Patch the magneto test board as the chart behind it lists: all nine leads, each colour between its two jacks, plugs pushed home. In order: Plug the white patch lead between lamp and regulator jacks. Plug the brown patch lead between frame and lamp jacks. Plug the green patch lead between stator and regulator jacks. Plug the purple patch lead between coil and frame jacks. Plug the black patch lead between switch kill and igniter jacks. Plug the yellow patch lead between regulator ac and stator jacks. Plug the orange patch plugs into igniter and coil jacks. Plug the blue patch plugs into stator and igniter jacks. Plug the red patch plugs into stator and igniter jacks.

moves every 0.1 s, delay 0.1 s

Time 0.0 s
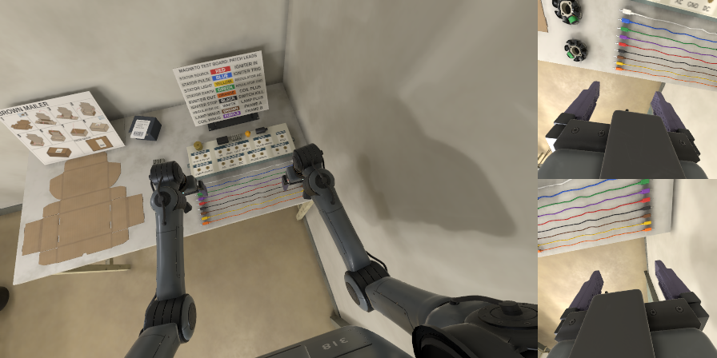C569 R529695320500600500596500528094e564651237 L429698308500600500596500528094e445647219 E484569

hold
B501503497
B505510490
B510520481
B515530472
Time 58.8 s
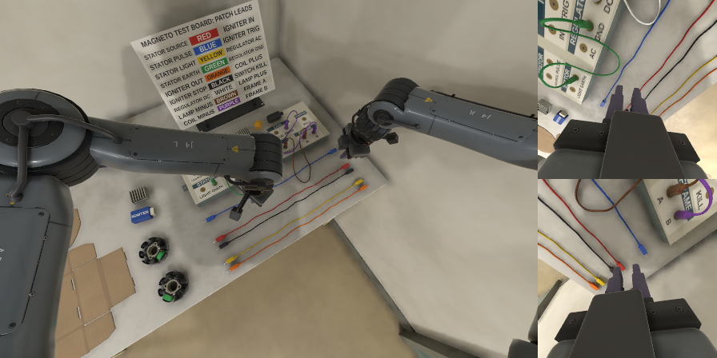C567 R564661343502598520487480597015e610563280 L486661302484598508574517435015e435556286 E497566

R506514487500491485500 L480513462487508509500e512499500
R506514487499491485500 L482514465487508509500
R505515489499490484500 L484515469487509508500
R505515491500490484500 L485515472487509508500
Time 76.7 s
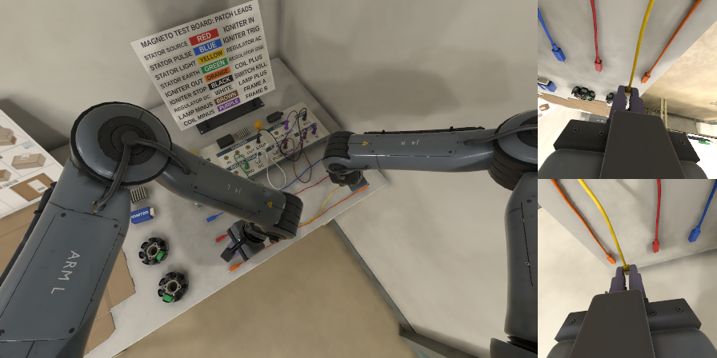C566 R575669326546584527458494591011e594565288 L473669265453584474557507418011e455560286 E497566

R460477497497506517500e507481495 L492477515513493490500e459470497
R457480498497507517500e505489496 L489480516513493490500e455476495
R453483497498507517500e502494498 L486482517513493490500e451484493
R449485496498506517500e499497500 L484485518513494490500e450488491
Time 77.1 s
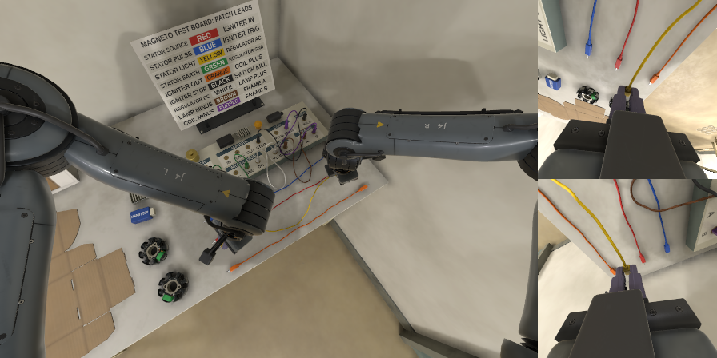C566 R557659324526594521470488595011e597556286 L469659271469594489567513427011e437546284 E497566

R446487496498506517500e495500502 L482488517513494490500e453487487
R445490496497506517500e493504503 L481490517514494490500e454488484
R444493496497506517500e491507504 L479492517513494490500e453495482
R444495496498506516500e490511505 L479494517513494490500e448506480
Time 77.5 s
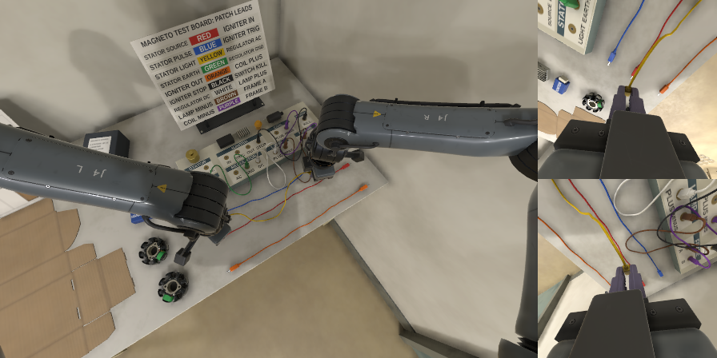C567 R533653322502599516483485597011e595556287 L461653279485599507575516436011e416541279 E497566

R444497497498505516500e490517505 L478497517513494491500e445519478
R444499497498506516500 L478499517513494491500e444524473
R444500498498506517500 L479500518513494490500e446528467
R446501499498506517500 L480502519513493490500e448529462
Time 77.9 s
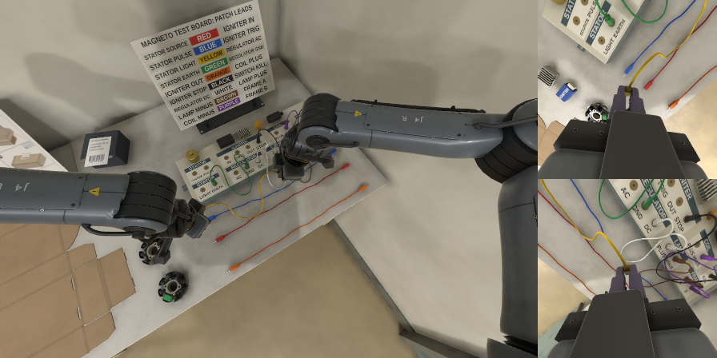C567 R508652321480597514495485599011e590562290 L451652287498597525583516447011e392547268 E497566

R450503502498506517500 L482504521514493490500e457525461
R454505504499506518500 L485505523514494490500
R460507507499507518500 L489507524514494489500
R466509510498507517500 L493509525514494489500
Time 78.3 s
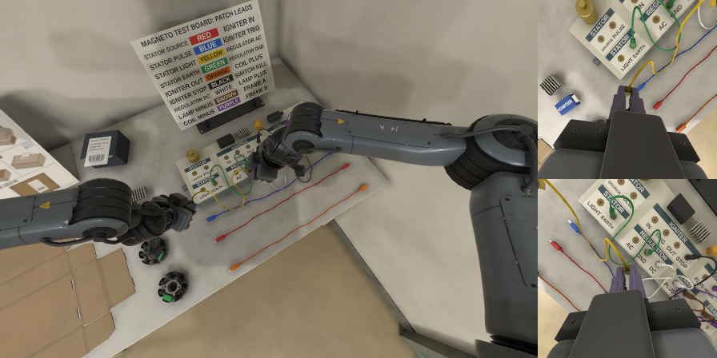C567 R486654322456589514508489599011e585572291 L444654297509589545590512459011e373558252 E497566

R473511512498506517500 L497510526514494489500e482530469
R480512514498506517500e506528494 L501511528514493489500e488529477
R487513515498506517500e508527491 L505513526514494489500e495525488
R492515516499506516500e508527490 L506514524514494490500
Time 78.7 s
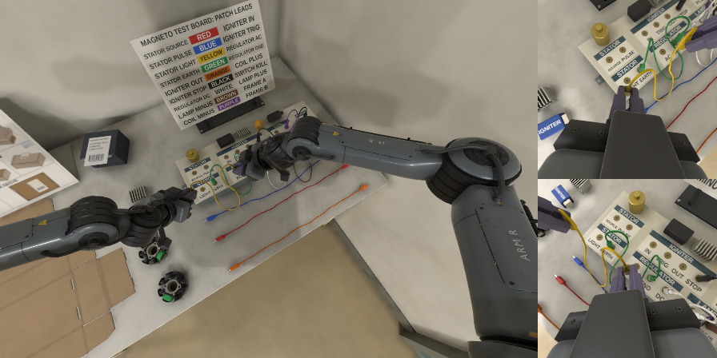C567 R475658327437576515520497598011e585584290 L443659308516576563595504471011e365571240 E497566

R497519512500504511500 L505517518510496494500
R500518508 L505517511
R501511505 L504511506e504512504
R501504502500500500500 Le501506500
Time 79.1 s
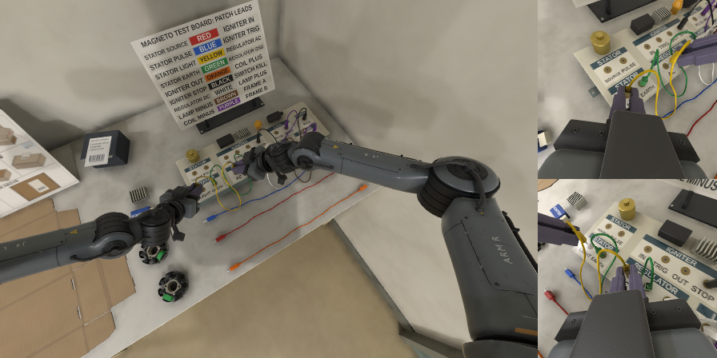C567 R473666332428567518524500597011e587594287 L444666315517567572597501476011e367579241 E497566

hold
hold
hold
hold
R500502500 L502501501
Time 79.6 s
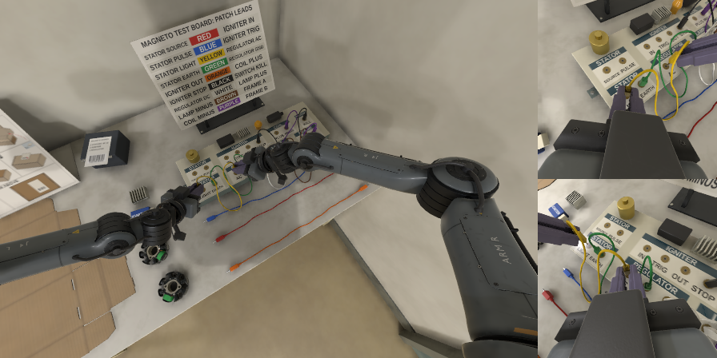C567 R473666332428567518525500597011e586594286 L444666315518567572597501475011e367580241 E497566

R499505499 L502503501
R500507499 L501505500
R501507499 L500507499
R501505499
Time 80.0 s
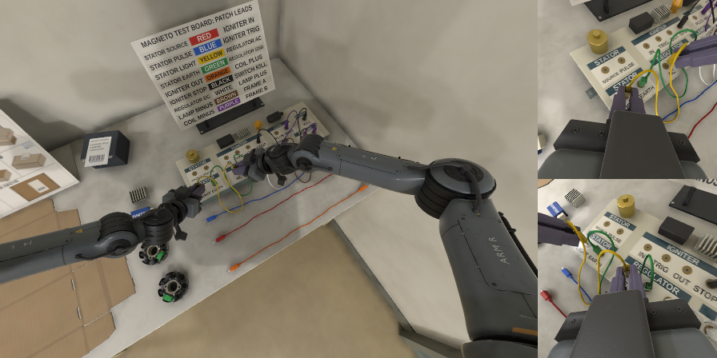C567 R473668332428567518524500597011e586595286 L445667315518567572597501475011e367581242 E497566

hold
hold
hold
R504512497499500497500 L500509496498501500500
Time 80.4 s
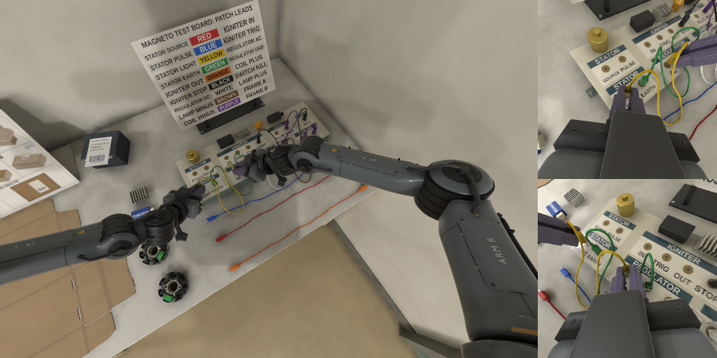C566 R473669332428567518525500597011e586596286 L445668315518567572597501475011e368581242 E497566

R508520495498500496500 L499515493497501501500
R510520493497500495500 L499515491497501502500
R512520492 L498514489
R511517492 L498513489496500502500
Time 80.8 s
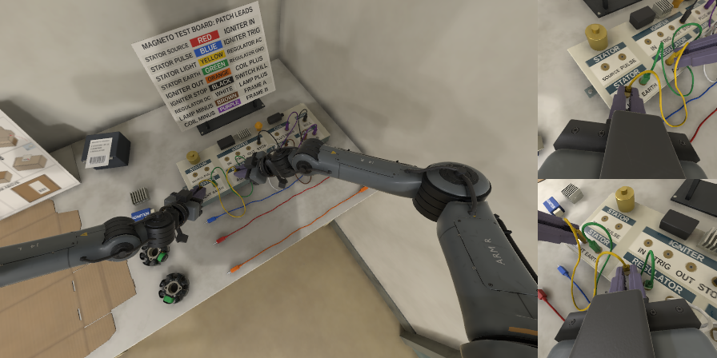C566 R474672331428567517524501597011e586598285 L445671314518567572597501474011e368583241 E497566

R510515493 L499509491
R505508497499501497500 L500504496498499500500
R499501501501501500500 L502499501501498499500
R498499501 L502498503501499499500
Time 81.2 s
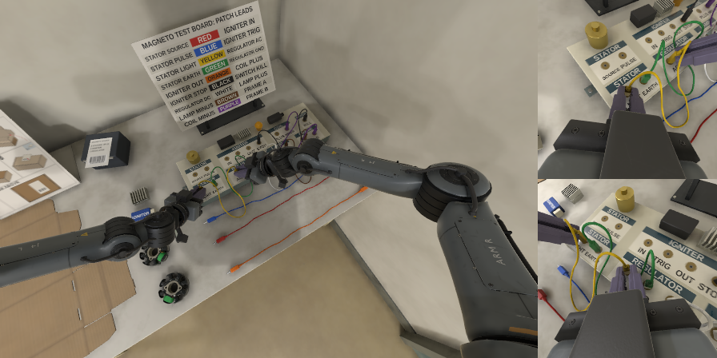C566 R474671332428567518524500597011e586598285 L445671315518567572597501475011e368583241 E497566

hold
R498499501
hold
R499500501
R503506497499500499500e500498501 L502499502
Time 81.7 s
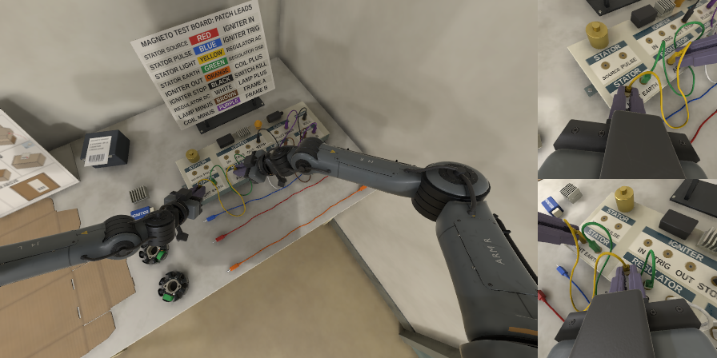C567 R474671332429567519525500597011e585597286 L444671315518567572597501475011e368583242 E497566

R508513494498500496500 L502500502
R512517492497499495500
R514520490496499494500
R515521490
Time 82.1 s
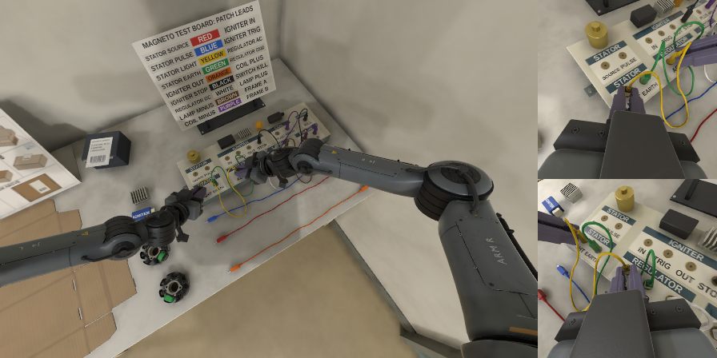C566 R474671332428567518525500597011e587597286 L445671315519567571597500475011e368583242 E497566

R514519491497500494500
R506509496499500498500 L502500501501499500500
R498500501500500501500
R496498502501500501500
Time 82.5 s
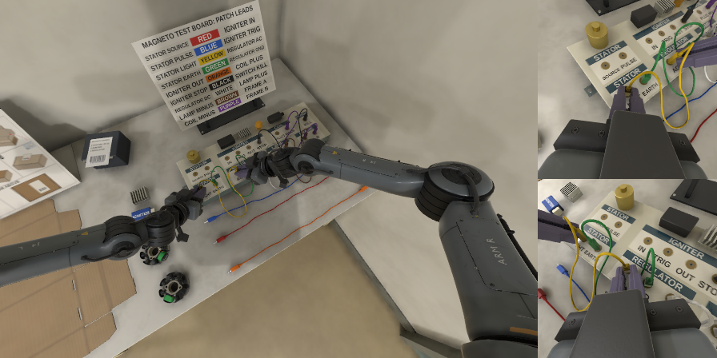C566 R474672332428567518525500597011e587597285 L445671315518567572597500475011e368583242 E497566

R497497502
hold
hold
R499499501500500501510 L502500501500501499510
R501501500500500501509 L502501500500501500509
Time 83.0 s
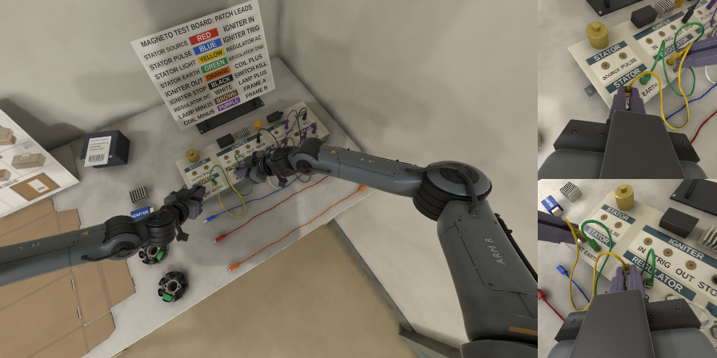C567 R474671332429568518525500597011e586597286 L445671315517567572597501476011e368583242 E497566

hold
L501501500500500499500
R500501500500500500500
R500500500
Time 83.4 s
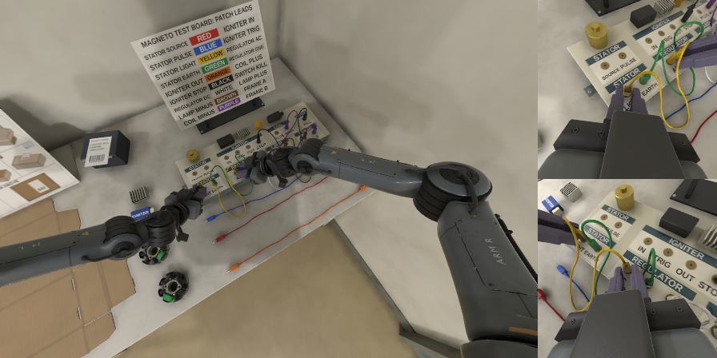C567 R474672332428567518525500597020e586597286 L445671315518567572597501475021e368583242 E497566

hold
hold
hold
R506489499 L500489495e497492497
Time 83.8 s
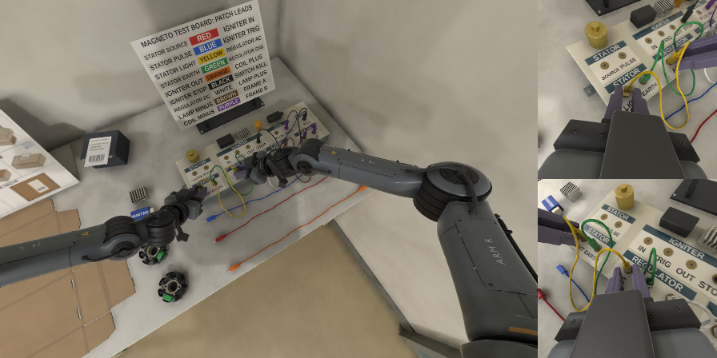C567 R474672332428567518525500597020e586597286 L445671315518567572597500475020e368583242 E497566

R513479497500499499500 L501478489499501501500
R520475496501497495500 L503475485496502503500
R526478495501495490500 L506478482492505506500
R532480495502494487500e513466504 L508481480489507508500
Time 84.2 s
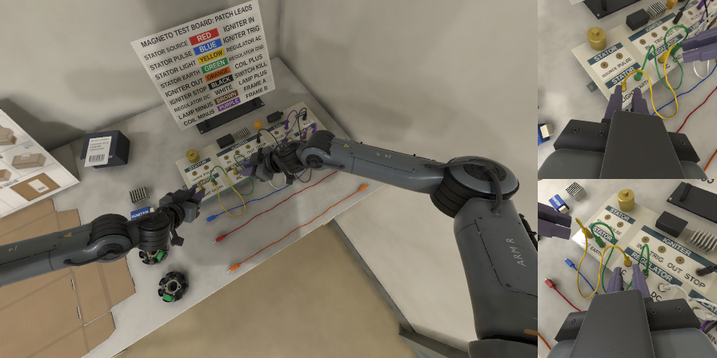C567 R481663330431571517522498598020e592592286 L446662309518571568596502473020e366578239 E497566

R537484494502493485500 L510484479488507509500
R541488493502492483500 L513488477487507510500
R544492492502492483500 L514492475486507511500e528476543
R547494492502492484500 L516495474486507511500
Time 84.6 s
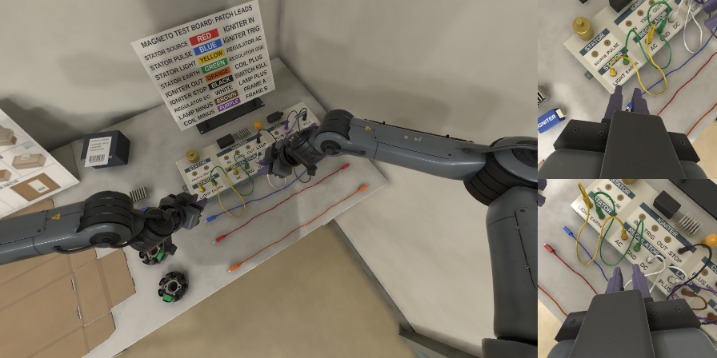C567 R498657327448584514510490599020e598578286 L451656299515584553592509461020e369570247 E497566

R550497492502493483500 L517497475487507511500
R551500492502493483500 L519500474487508511500
R551503492502492483500e511479495 L520502473486508511500
R552505493501492483500 L521505473486507511500e549486536
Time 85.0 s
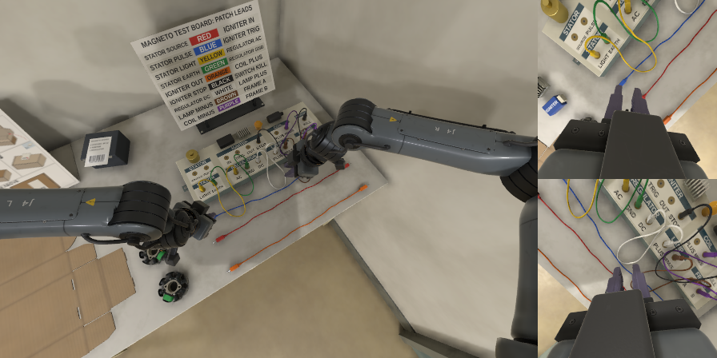C567 R519656324468594512496486599020e604569284 L458655288505594534584514448020e384562265 E497566

R552506493502493484495 L522507474487507511495e554483533
R552509492502493484500 L521509474487508511500e555488528
R551510493502492483500 L521510475487508510500e554490522
R548512494502492483500 L520513476487507510500e555493518
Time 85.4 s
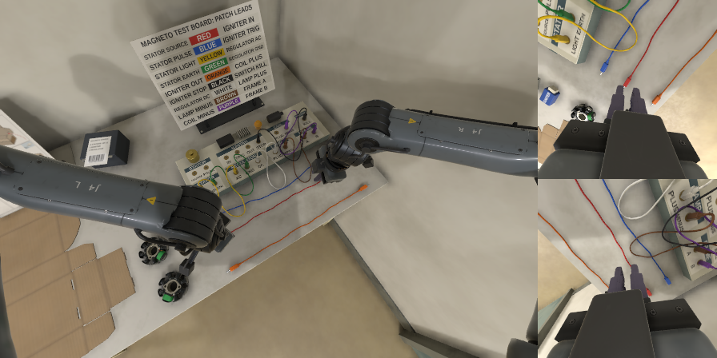C567 R542658321491599513481485597015e609563281 L468658277493599515575515436015e407556279 E497566

R546513495502493484500 L518513477487507510500e551503514
R544514495502493484500 L518514479487508510500e547508511
R540515495502493484500 L517515480486508510500e550504507
R536515496503493484500 L514516483487507510500e548505504
